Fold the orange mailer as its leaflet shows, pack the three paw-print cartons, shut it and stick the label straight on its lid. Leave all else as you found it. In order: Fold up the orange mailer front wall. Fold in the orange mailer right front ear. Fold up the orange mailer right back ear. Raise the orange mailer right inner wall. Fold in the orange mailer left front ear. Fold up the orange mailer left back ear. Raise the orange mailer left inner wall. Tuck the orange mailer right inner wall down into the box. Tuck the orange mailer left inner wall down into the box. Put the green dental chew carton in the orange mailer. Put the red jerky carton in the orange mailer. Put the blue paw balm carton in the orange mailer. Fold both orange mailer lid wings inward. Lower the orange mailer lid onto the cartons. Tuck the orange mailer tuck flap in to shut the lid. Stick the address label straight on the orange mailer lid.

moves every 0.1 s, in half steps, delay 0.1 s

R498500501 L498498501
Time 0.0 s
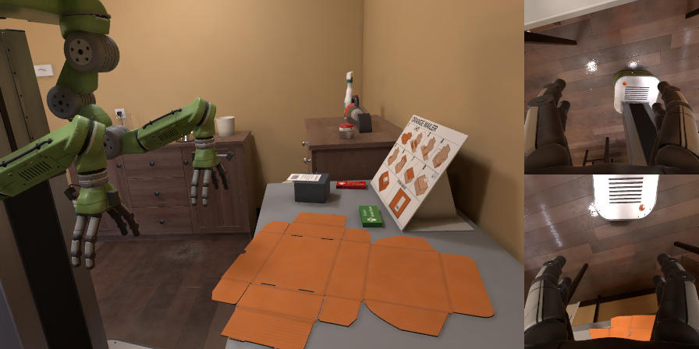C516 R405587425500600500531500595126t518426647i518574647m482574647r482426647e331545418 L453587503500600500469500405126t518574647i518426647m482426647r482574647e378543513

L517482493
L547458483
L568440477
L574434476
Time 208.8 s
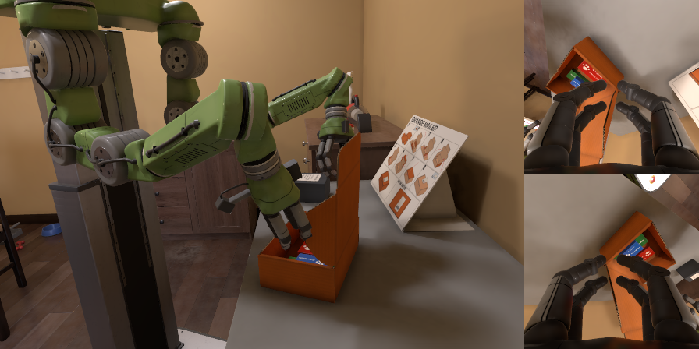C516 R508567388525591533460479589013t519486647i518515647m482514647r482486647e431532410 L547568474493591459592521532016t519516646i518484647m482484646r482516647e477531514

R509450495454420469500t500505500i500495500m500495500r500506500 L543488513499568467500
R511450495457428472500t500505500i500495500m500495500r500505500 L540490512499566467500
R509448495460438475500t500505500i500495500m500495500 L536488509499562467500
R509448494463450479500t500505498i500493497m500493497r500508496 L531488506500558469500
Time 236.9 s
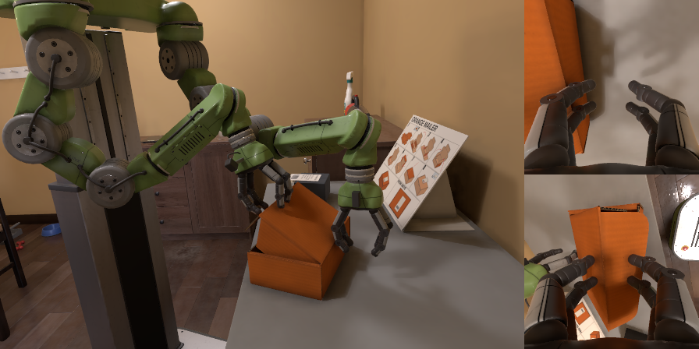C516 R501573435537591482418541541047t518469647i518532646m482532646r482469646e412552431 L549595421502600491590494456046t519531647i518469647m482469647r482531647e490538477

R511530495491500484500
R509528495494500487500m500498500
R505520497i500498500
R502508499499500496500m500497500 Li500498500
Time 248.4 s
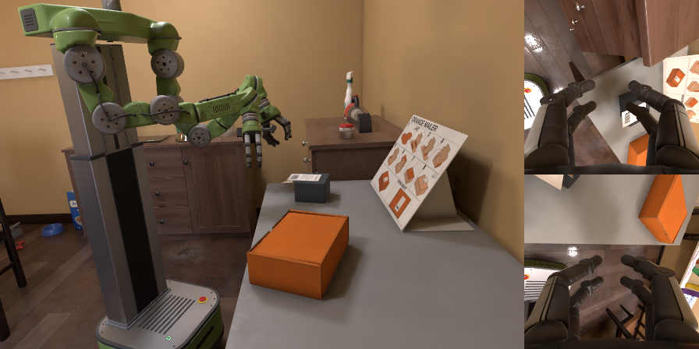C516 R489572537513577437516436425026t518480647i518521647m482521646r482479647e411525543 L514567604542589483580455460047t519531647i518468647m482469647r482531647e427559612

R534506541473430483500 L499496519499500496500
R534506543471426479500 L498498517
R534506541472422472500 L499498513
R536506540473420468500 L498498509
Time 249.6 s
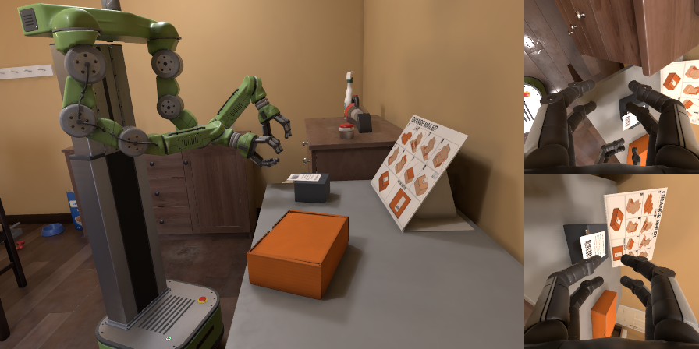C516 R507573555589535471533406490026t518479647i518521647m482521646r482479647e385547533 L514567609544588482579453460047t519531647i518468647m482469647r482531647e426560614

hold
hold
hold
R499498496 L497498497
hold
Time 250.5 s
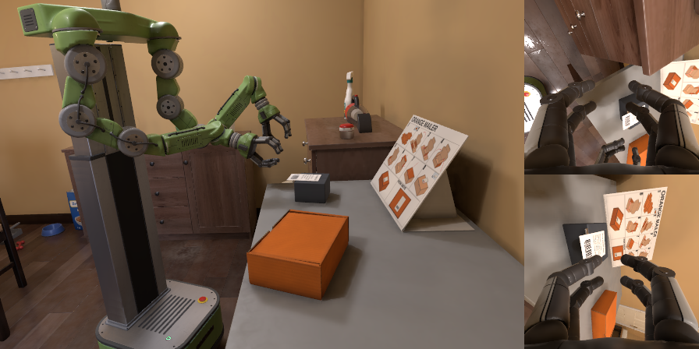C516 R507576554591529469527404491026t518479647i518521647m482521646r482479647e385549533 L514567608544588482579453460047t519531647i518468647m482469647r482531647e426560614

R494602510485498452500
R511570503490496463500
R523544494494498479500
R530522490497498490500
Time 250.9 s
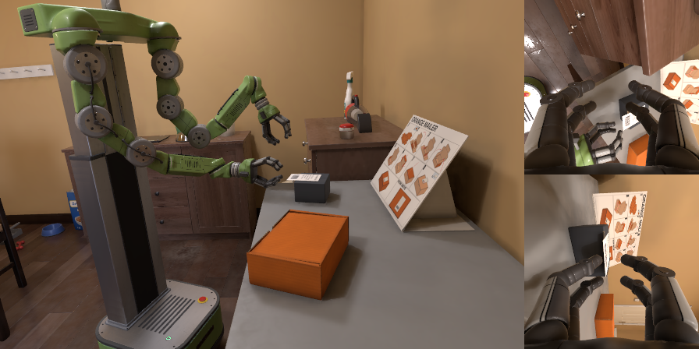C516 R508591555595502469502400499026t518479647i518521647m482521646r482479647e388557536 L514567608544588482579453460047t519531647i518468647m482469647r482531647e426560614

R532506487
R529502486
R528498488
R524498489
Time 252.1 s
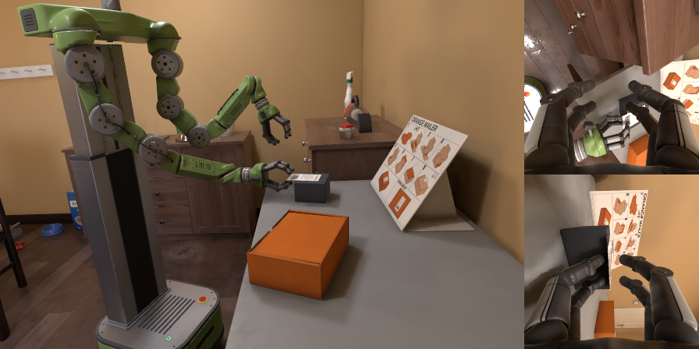C516 R518593552595500469500400499018t518484647i518517647m482517646r482483647e399555539 L514567608544588482579453460047t519531647i518468647m482469647r482531647e426560614

Rt500505500i500494500m500495500r500505500
Rt500505500i500494500m500495500r500505500
Rt500505500i500494500m500495500r500506500
Rt500505500i500494500m500495500r500506500
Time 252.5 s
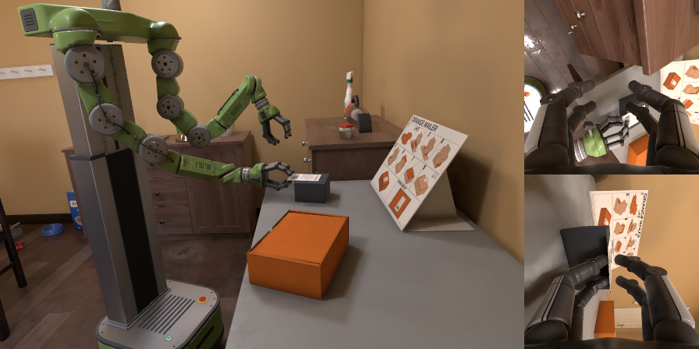C516 R518593552595500469500400499005t518490647i518510647m482512647r482489647e399555539 L514567608544588482579453460047t519531647i518468647m482469647r482531647e426560614

Rt500505500i500494500m500495500r500506500
Rt500505500m500495500r500506500
Rt500503500i500499499m500495500
Rt500512493i500480489m500483491r500518490
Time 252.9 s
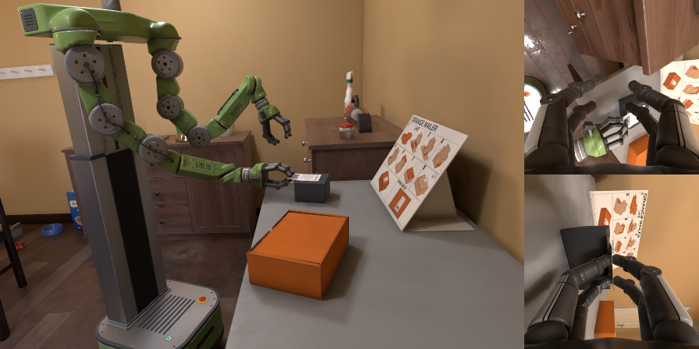C516 R517593552595500469500400499000t518494647i518508648m482508647r482494648e399555539 L514567608544588482579453460047t519531647i518468647m482469647r482531647e426560614

Rt500524485i500464475m500466477r500533476
Rt500532476i500454461m500456462r500544461
Rt500530478i500455463m500458465r500543463
R496494499r500542465
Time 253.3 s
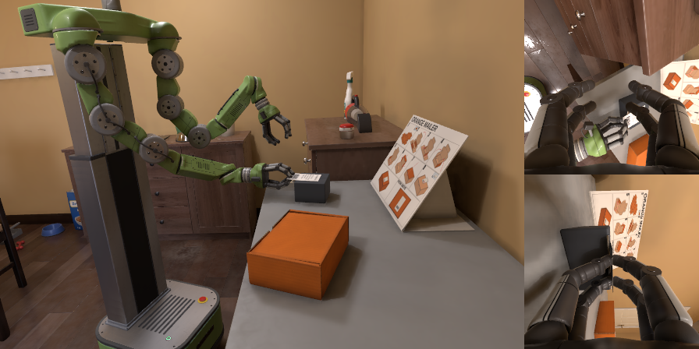C516 R518593552595500470500400499000t518496645i518506646m482506645r482496646e399555539 L514567608544588482579453460047t519531647i518468647m482469647r482531647e426560614

R494482500502502508500
R492466500504502515500
R486444502506500523500
R483422505510500528500
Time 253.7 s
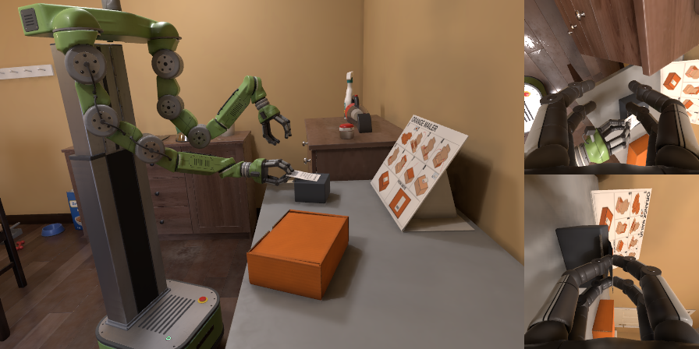C516 R517587552595510469510401497000t519496645i518506646m482506645r482496645e394553536 L514567608544588482579453460047t519531647i518468647m482469647r482531647e426560614

R475396509510500530500
R472386510510500530500
R479420508508500521500
R490470503
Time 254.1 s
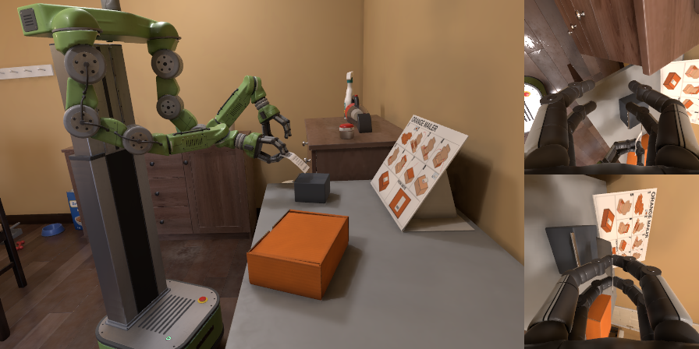C516 R512567554591530471529405490000t519496645i518506646m482506645r482496645e388544534 L514567608544588482579453460047t519531647i518468647m482469647r482531647e426560614

hold
R499498498
hold
hold
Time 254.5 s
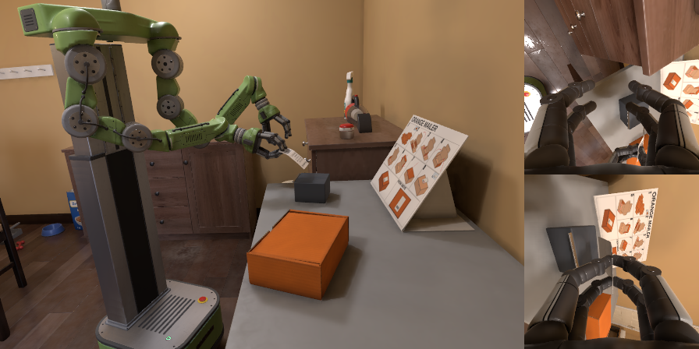C516 R512567554590531471530405490000t519496645i518506646m482506645r482496645e388543534 L514567608544588482579453460047t519531647i518468647m482469647r482531647e426560614

hold
hold
hold
hold
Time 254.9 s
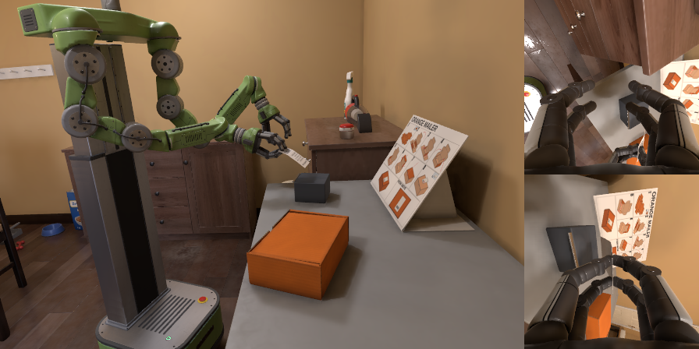C516 R512567554590531471529405490000t519496645i518506646m482506645r482496645e388543534 L514567608544588482579453460047t519531647i518468647m482469647r482531647e426560614

B501498500
B504492500
B507483500
B512473500
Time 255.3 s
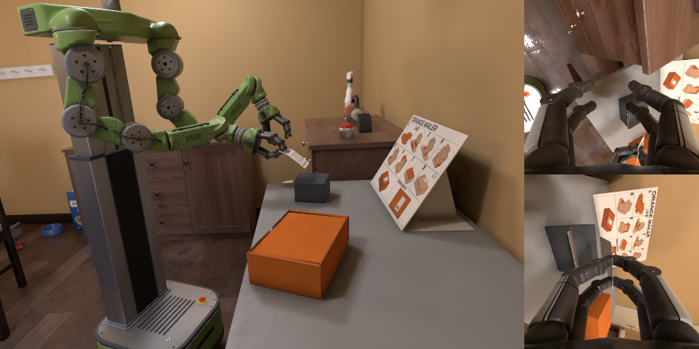C516 R512567552590531470529405490000t519496645i518506646m482506645r482496645e388543530 L514567606544588482579452461047t519531647i518468647m482469647r482531647e426560610

B516464500
B519456500
B522449500
B525444500
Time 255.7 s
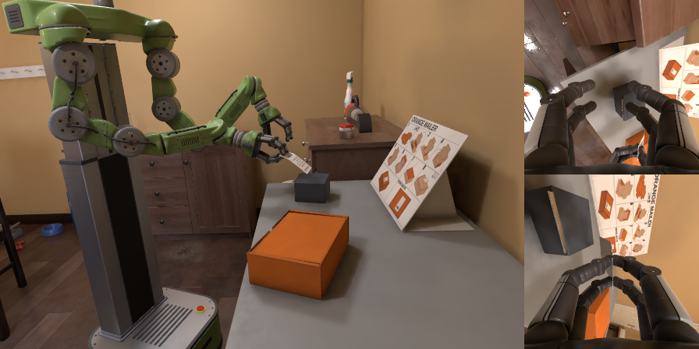C516 R512567531590531471529405490000t519496645i518506646m482506645r482496645e388543511 L514567585544588482579453460047t519531647i518468647m482469647r482531647e427560591

B526441500
B527438500
B528436500
B529435500
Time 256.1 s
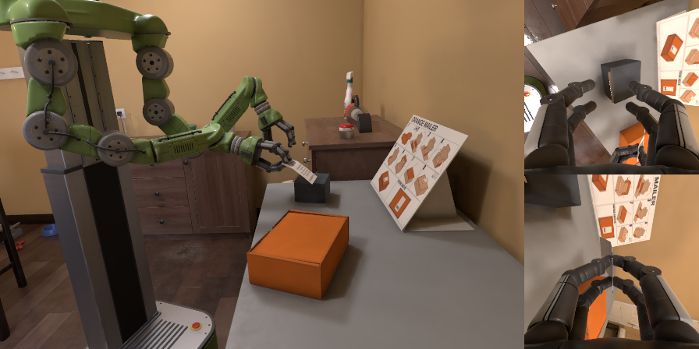C516 R513567503590531471529405490000t519496645i518506646m482506645r482496645e389543483 L515567557544588482579453460047t519531647i518468647m482469647r482531647e427560563

B529436500
B528438500
B525442500
B523448500
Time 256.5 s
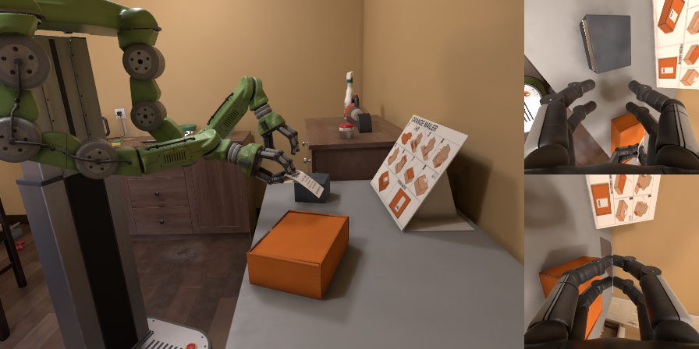C516 R514567474590531471529405490000t519496645i518506646m482506645r482496645e390543455 L516567528544588483579453460047t519531647i518468647m482469647r482531647e428560535

B520455500
B516463500
B513470501
Ri500456463r500541467 B509479500
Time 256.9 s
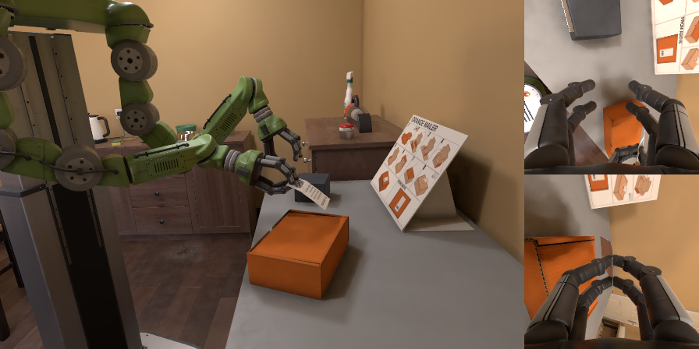C516 R514567456590531471529405490000t519496645i518506646m482506645r482496645e390543437 L516567510544588483579453460047t519531647i518468647m482469647r482531647e428560517

B505489500
hold
hold
hold
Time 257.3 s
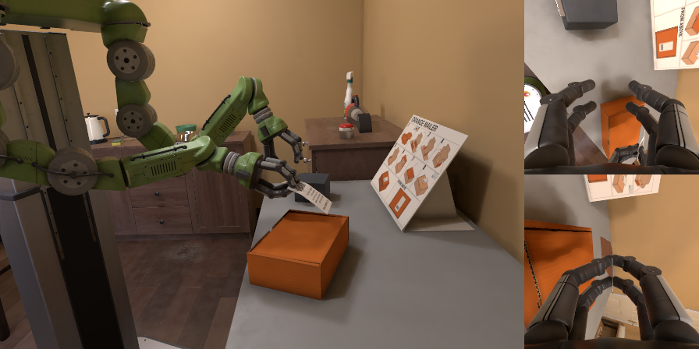C516 R514567454590531471529405490000t519496645i518506646m482506645r482496645e390543434 L516567508544588483579453460047t519531647i518468647m482469647r482531647e428560514

hold
hold
hold
hold
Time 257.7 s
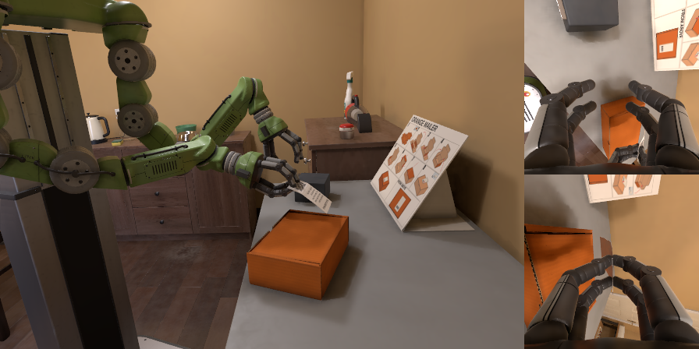C516 R514567454590531471529405490000t519496645i518506646m482506645r482496645e390543434 L516567508544588482579453460047t519531647i518468647m482469647r482531647e428560514

hold
hold
hold
R494504487500504500500 L513504449505470519500t500497500i500504500m500503500r500497500
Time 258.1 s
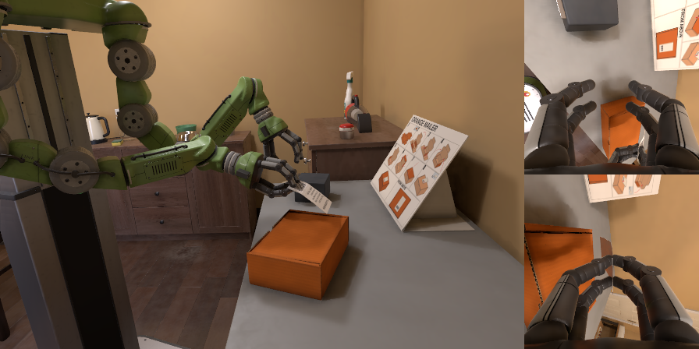C516 R514567454590531471529405490000t519496645i518506646m482506645r482496645e390543434 L516567508544588482579453460047t519531647i518468647m482469647r482531647e428560514

R491508475500506500500 L528508397511440541500t500495500i500506500m500505500r500495500
R492510471500506500500 L533504377511430547500t500495500i500506500m500505500r500495500
R495510472500506500500 L532504388506434544500t500495500i500506500m500505500r500495500
R493510475500508500500 L530506395497436542500t500495500i500506500m500505500r500495500
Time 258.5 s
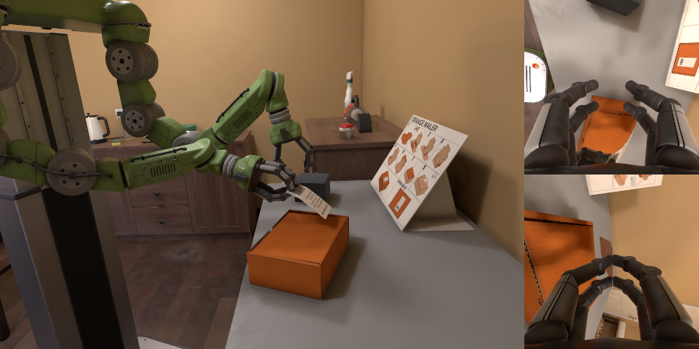C516 R513569450589531467529405489000t519496645i518506646m482506645r482496645e389544433 L521569490522597501597478493036t519526646i518474647m482473647r482526647e441550505

R490508478499508498500 L529508393489432542500t500495500i500506500m500505500r500495500
R489508476499508498500 L530508386482428542500t500495500i500506500m500505500r500495500
R491510473500508500500 L532510382476426542500t500495500i500506499m500505500r500495500
R492510471500508500500 L532512382470424541500t500495500i500506499m500505500r500495500
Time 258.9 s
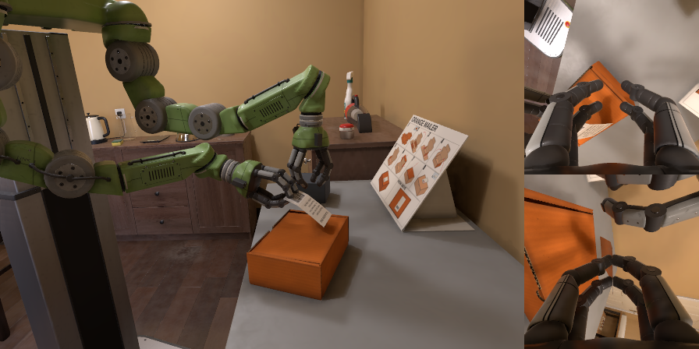C516 R511572444587531462528405487000t519496645i518506646m482506645r482496645e388545432 L528572463487599494587515547021t519519646i518482647m482480647r482520647e464524491

R492510471500508500500 L532512390467422538500t500495500i500506500m500505500r500495500
R492508479 L524506419472438526500t500495500i500505500m500505500r500495500
R493502489 L512502461482468511500t500495500i500505500m500505500r500495500
R495498497 Lt500495500i500505500m500506500r500495500
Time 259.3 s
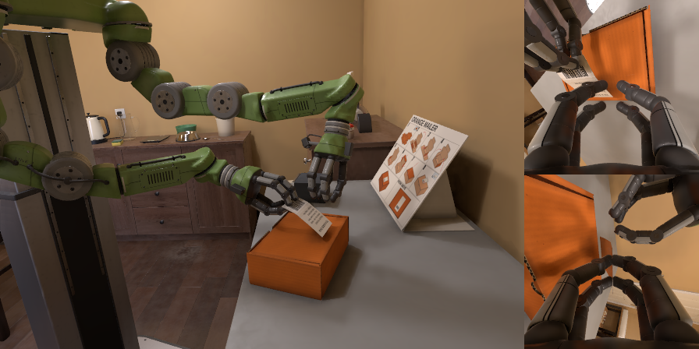C516 R511574439586531459528405486000t519496645i518506646m482506645r482496645e388546431 L533573446474592471557539572010t519513646i518487647m482485647r482515647e475515489

Lt500495500i500505500m500506500r500495500
Lt500495500i500505500m500506500r500495500
Lt500495500i500505500m500506500r500494500
Lt500496500m500505500r500494500
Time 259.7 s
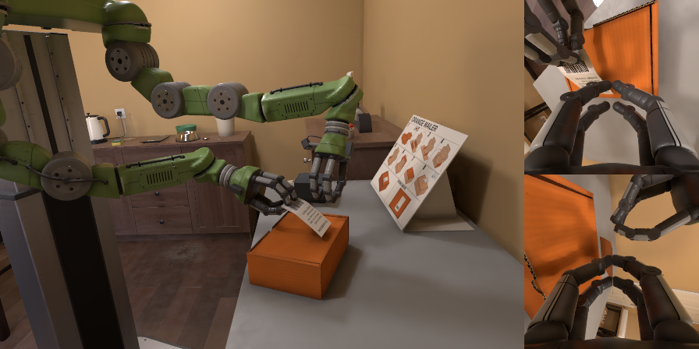C516 R510573439586531459528405486000t519496645i518506646m482506645r482496645e388546431 L533573446475591468556541572000t519507647i518493647m482491647r482509647e475515489

Lt500495498i500508497m500507497r500493497
Lt500491496i500514494m500512494r500488494
Lt500495498i500508497m500507497r500494497
hold
R498508499 L489502490t500496498i500507497m500505498r500495498
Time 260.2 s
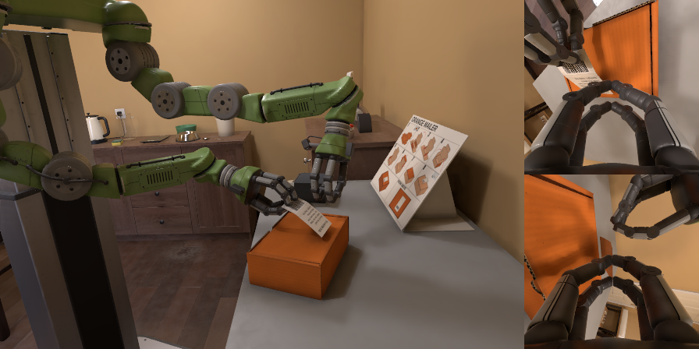C516 R510573439586531459528405486000t519496645i518506646m482506645r482496645e388546431 L533573446475591468556541572000t519506647i518494647m482494647r482506647e475516489

R501526496 L478512471500498500500i500507497
R497538497501498504500 L468522459t500496498r500495498
R492538502506498513500 L465528456i500506497
R486538504514498527500 L468530459
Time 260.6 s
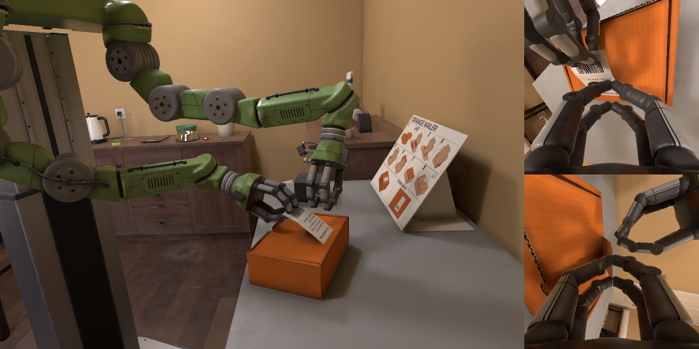C516 R510580439585535460532406485000t519496645i518506646m482505645r482496645e388546431 L528578439475591468556541572000t519506647i518494647m482494647r482506647e471520486

R485534504521500540500 L472534464t500497498r500496498
R487526506518500537500 L476538473
R493510504510500520500 L481538482
L488538493m500504498
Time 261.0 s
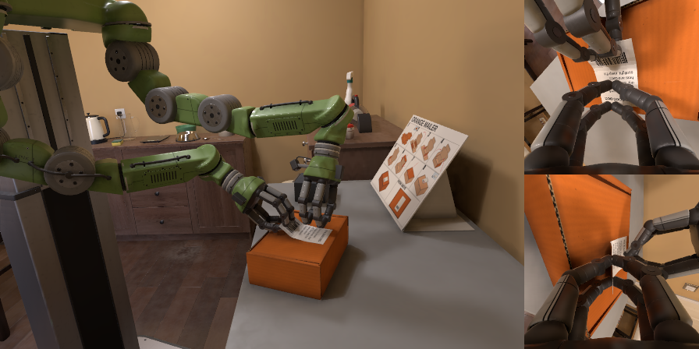C516 R508586440575557465551417476000t519496645i518506646m482505645r482496645e391542431 L524586433475591468556541572000t519507646i518494647m482494647r482507647e468524484

L493534498i500505498
L496530501
L492534502t499487494i500523487m500522488r500480489
L492536500t499477486i500540471m500538472r500466475
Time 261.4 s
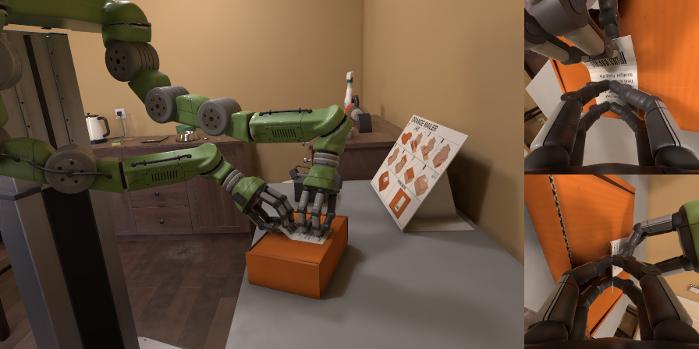C516 R508587440574557465552418475000t519496645i518506646m482505645r482496645e391542431 L524589433476591467556541572000t519501643i518491647m482492647r482503644e469525484

Lt499473480i500548460m500546461r500460466
Lt500474481i500548461m500545462r500461467
L492532500i500548462m500545463r500461468
hold
Lt500474481
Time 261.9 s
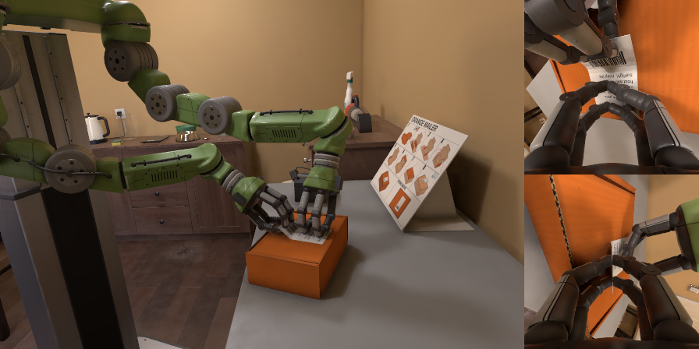C516 R508587440574557465552418475000t519496645i518506646m482505645r482496645e391542431 L524590433475591467556542572000t519500643i518491646m482493646r482502643e470525484

Lm500546463
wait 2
R500494500t500516491i500474485m500476486r500523487
Rt500501500i500499500m500499500r500501500
R500492500t500499500i500501500m500501500r500499500 Lt499477484i500546466m500543467r500464472
R502492499t500499500i500501500m500501500r500499500 Lt499482489i500539475m500535476r500471480
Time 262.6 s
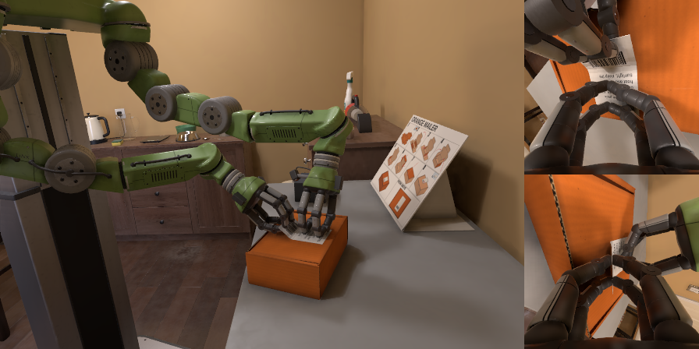C516 R508587440574557465552418475000t519495646i518507647m482507646r482495646e391542431 L524590433475591467556542572000t519500643i518491646m482493646r482502643e470525484

Rt500499499i500502499m500502499r500499499 Lt500481487i500540473m500537474r500470478
R502494499t500498499i500502500m500502500r500499499 Lt500474481i500548462m500545463r500462468
R502494499t500493499i500508500m500507500r500492499
Rt500492499r500491499
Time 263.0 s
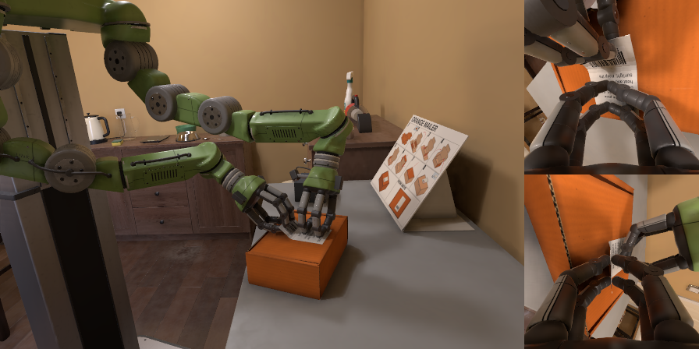C516 R508586440574557465552418475001t519492646i518508646m482508646r482492647e392542431 L524590433475591467556542572000t519500643i518491646m482493646r482502643e470525483

Rt500493500m500505501r500492499 Lr500461468
Rt500496500m500503501r500495499 Lm500546463
hold
R494500502t500502499i500495498m500496498r500504498
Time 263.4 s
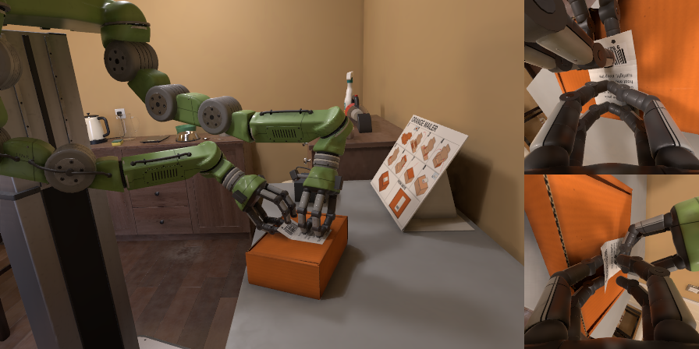C516 R508585440574557465551418476017t518482646i518515647m482514646r482482646e392542431 L524590433475591467556542572000t519500643i518491646m482493646r482502643e470525483

R489500505t500509497i500487495m500488495r500512496
R486500508t500516494i500480491m500480491r500521492
R482496509t500516493i500481491m500481491r500521490 Lm500545463r500462468
R478492510t500508496i500493497m500493497r500513494 Lt500480486i500542470m500539471r500468476
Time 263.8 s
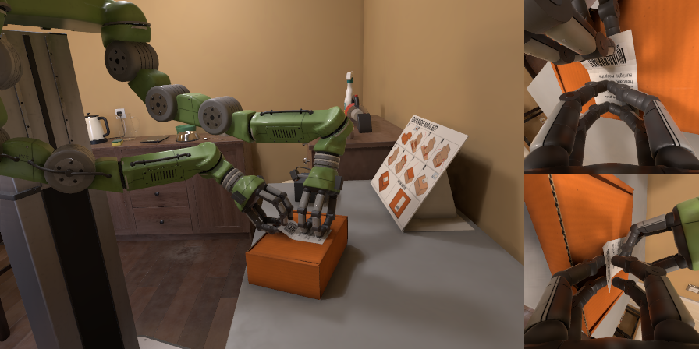C516 R507586440574557465551418475000t519488645i518502641m482503642r482489645e391542431 L524590433475591467556542572000t519499643i518491646m482493646r482502643e470525484

R473488514t500506498i500497500m500497500r500510496 Lt500486491i500534479m500531480r500476484
R471486516t500503499i500500501m500500501r500506497 L490532501t500492495i500526487m500523487r500484491
R470486518t500502499i500503502m500502501r500503498 Lt500491494i500528485m500525486r500482489
R468484519499498496500t500501499i500504502m500503501r500501498 Lt499479485i500543469m500540470r500468475
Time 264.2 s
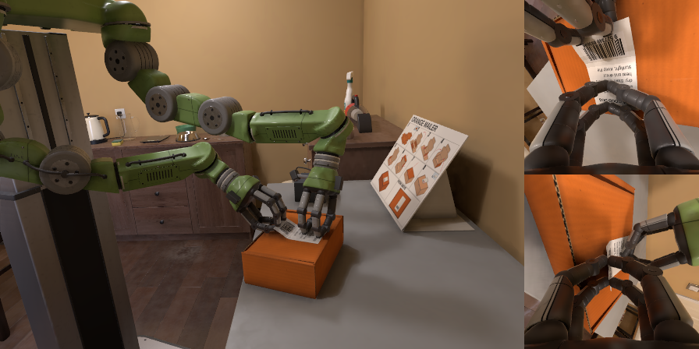C516 R504586441574557465551418475000t518489646i518502642m482503643r482490646e388542430 L524590432475591467556542572000t519500643i518491646m482492646r482501643e469525484

R466482520498498494500t500501499i500505502m500504502r500501499 Lt499475482i500548462m500546463r500463469
R475484515498500494500t500501499i500504502m500504502r500501499 Lr500463469
Rt500502499i500504502m500504502r500502499 Lr500463470
Rt500502499i500501501m500501501r500505497 Lt500476483
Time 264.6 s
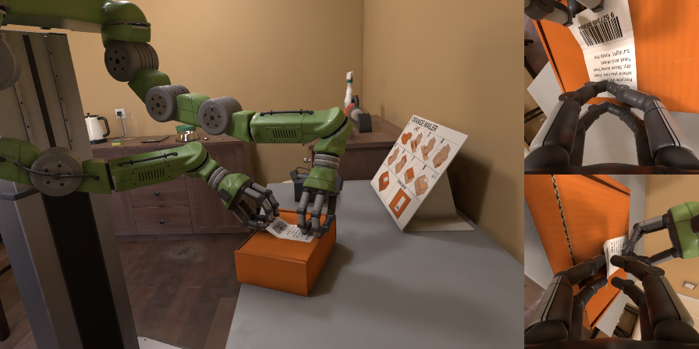C516 R499584444576554464549416477005t518486647i518507645m482507645r482484648e384543429 L524590432475591467556542572000t518499642i518491646m482492646r482501642e469525484

Rt500498501i500507502m500507502r500501498 Li500548463
Rt500497501i500507501m500507501 Lt500475483i500549462m500547463r500462470
hold
Lt500478485i500546466m500543467r500466473
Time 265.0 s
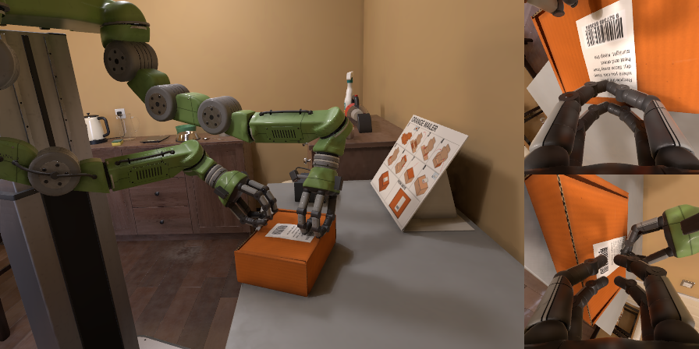C516 R497583445576554465549416477011t518486647i518512647m482513647r482486646e383542429 L524590432475591466556542572000t518499642i518491646m482492646r482500642e470525483

Lt500484489i500539475m500537475r500473481
Lt500490493i500531483m500528483r500481488
Lt500497497i500522490m500519490r500490494
Lt500503500i500511496m500509496r500500499
Lt500499499i500515494m500513494r500495497
R504502499 Lt500486493i500532482m500530482r500478486
R506504498 Lt500476484i500546466m500544466r500464472
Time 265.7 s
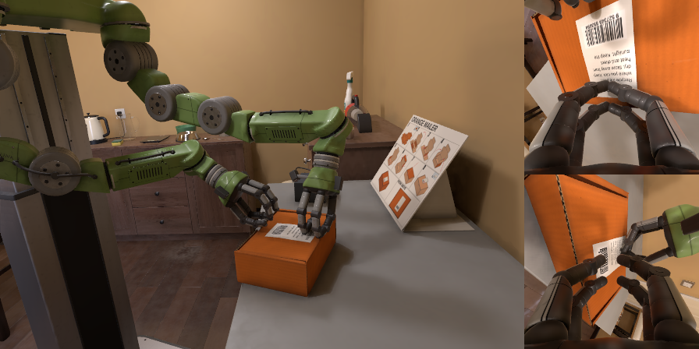C516 R497583445576554464549416477015t518485647i518515647m482515647r482485647e383542430 L524590432476591466556541572000t519501642i518491646m482492646r482502642e470525483

R506506498 Lt500474482i500547463m500545463r500462469
Lt500475483r500463471
Li500548463
Lt500507505i500503501m500503501r500505505
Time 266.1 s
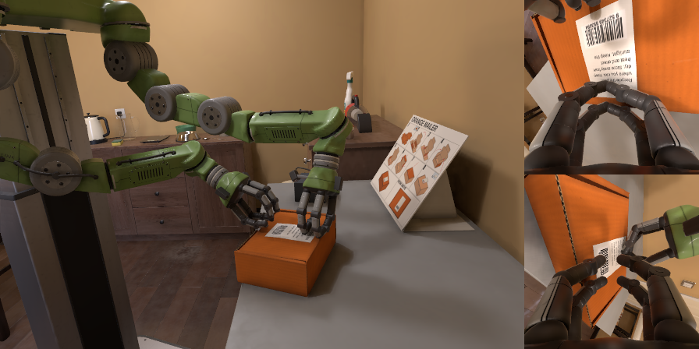C516 R498584445576554464549416477015t518485647i518515647m482515647r482485647e384543430 L524590432476591466556542572000t519498641i518491646m482492646r482500642e470525483

R501498498 L492528502t500507505i500504501
R491482490496502493500 L492514500t500505504m500504500
R477466477492504486500 L490496501t500505503i500506498m500507497r500502501
R467468453492510486500 L486480502t500491496i500526486m500527485r500483490
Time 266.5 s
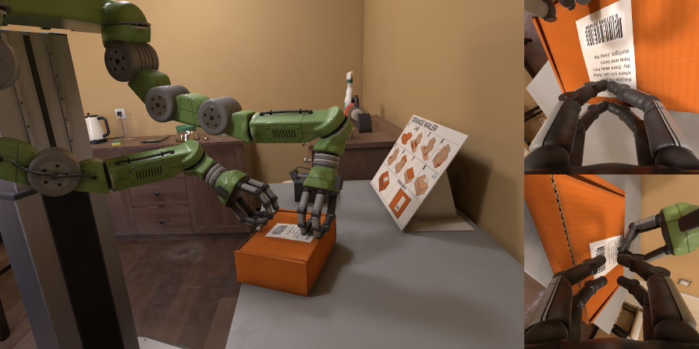C516 R496580443578549462545413478015t518485647i518515647m482515647r482485647e380543428 L524589432475591467556541572000t519501644i518489648m482490648r482502645e469525484

R461476434492514488500 L479468506t500479486i500541470m500542470r500466475
R457484425495516491500 L462462514500498500500t500472479i500546462m500546462r500459466
R457490425496514493500 L446470523504496499500
R465492433497514495500 L438484525522486488500t500474481i500545463
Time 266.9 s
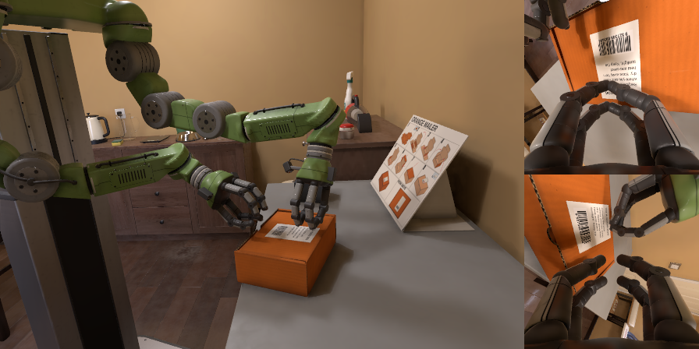C516 R490576430577544454537410477015t518485647i518515647m482515647r482485647e374543424 L519584434476591468555540573000t519500643i518492647m482493647r482501644e464527485

R472494443497512495500 L441496520543474476500
R476496449499512496500 L448504516550472472500
R476496450497510497500 L456510514545476475500t500479486i500540470m500540470r500466474
R478494456497510497500 L468520513527484484500t500486490i500532479m500533478r500474482
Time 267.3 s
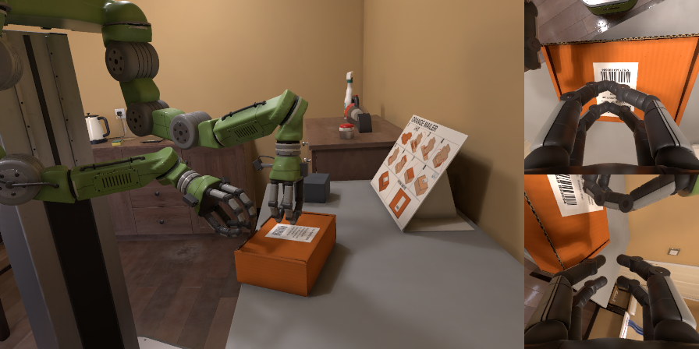C516 R484575418575541448533409476015t518485647i518515647m482515647r482485647e367543420 L508583439496600491546510588000t519500643i518492647m482493647r482501644e448533485

R479496462498510499500 L478528510511494495500t500492495i500523487m500524486r500483489
R483498469 L488530508t500498498i500514493m500514492r500492495
R487498475498506501500 L495526503t500505501i500503498m500503498r500502500
R492498486 L497516503i500502499r500502500
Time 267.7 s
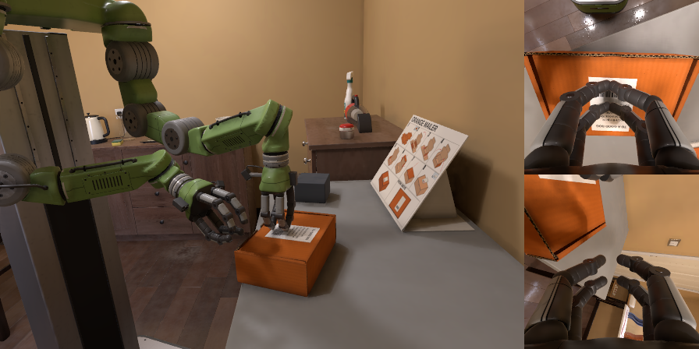C516 R480574409572539443531408475015t518485647i518515647m482515647r482485647e362542419 L504589441500600500542500591000t519504644i518492647m482493646r482504644e442538485

Li500501499m500502499
R498500499 Lm500502499
R498500501 Lt500496498i500507496m500507496r500493496
Lt500484490i500525484m500525484r500475484
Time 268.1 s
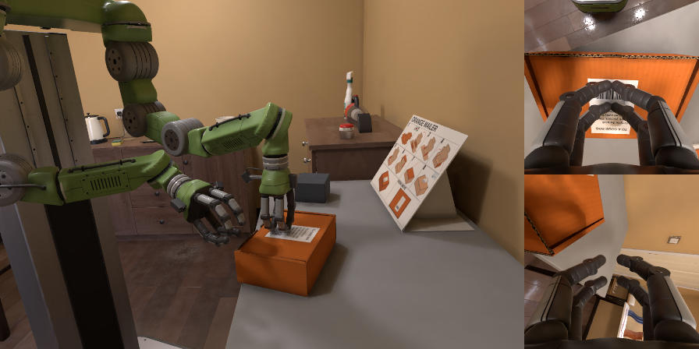C516 R479574408572539442530408475015t518485647i518515647m482515647r482485647e362542419 L504589441500600500542500591000t519506644i518492646m482493645r482506645e442538485

Lt500478486i500532477m500532477r500468477
Lt500486492i500523486m500523486r500477486
Lt500494497i500513493m500513493r500487493
Lt500501500i500503499m500503499r500497499
Lt500505501i500498501m500498501r500503501
Li500498501m500498501
